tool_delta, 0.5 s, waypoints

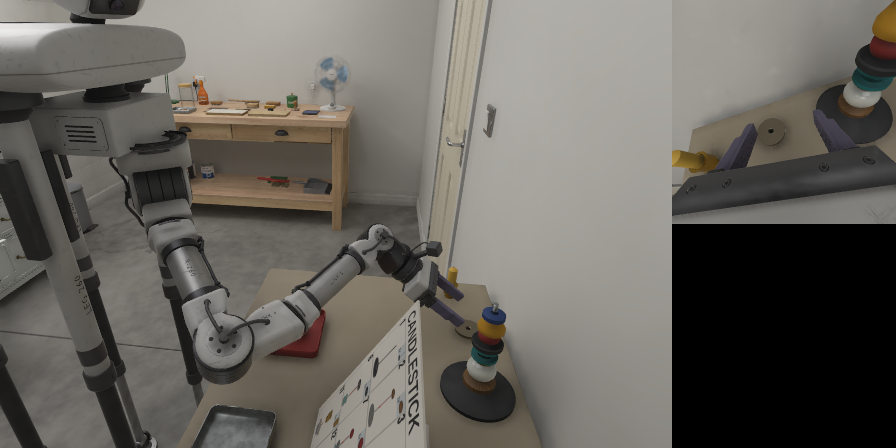R 259 526 669, 79 57 -23, -27 -1 -96, 79. Base. Camera 617, 0 44 90, 100 0 0

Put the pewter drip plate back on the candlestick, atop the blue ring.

R477460537501500499500 B500500500
